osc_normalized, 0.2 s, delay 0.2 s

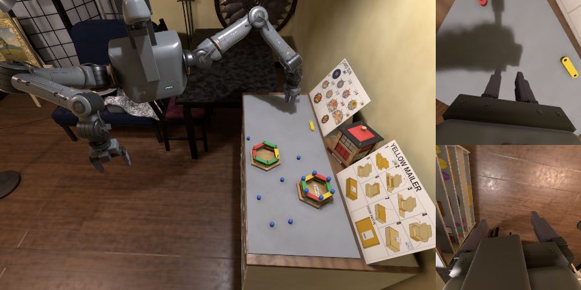R 463 -223 278, 0 0 -100, 0 -100 0, 94. L 123 758 88, -2 7 -100, 96 27 0, 32. Base. Camera 1121 44 1011, -65 16 -75, 28 96 -4

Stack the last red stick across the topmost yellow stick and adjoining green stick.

[0.000, 0.000, 0.000, 0.000, 0.000, 0.000, -1.00, -0.220, 0.206, -0.024, -0.017, -0.016, 0.225, 0.32, 0.000, 0.000, 0.000]
